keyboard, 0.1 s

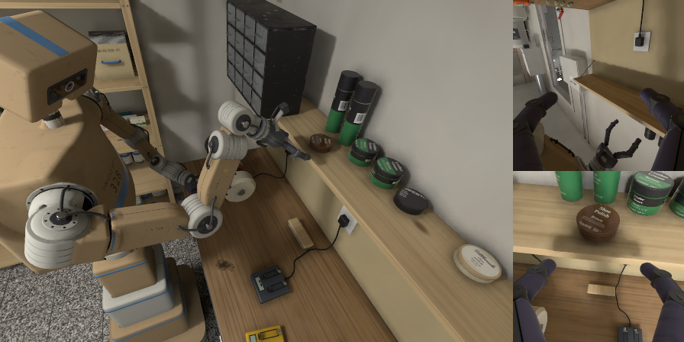R 147 441 596, 73 57 37, 45 0 -89, 100, tips 0 -59 146, 0 58 147. L -93 723 628, 86 0 -52, 52 0 86, 98, tips 0 58 146, 0 -57 146. Camera 958, 5 68 73, 100 -7 0

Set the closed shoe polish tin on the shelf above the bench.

R> r1
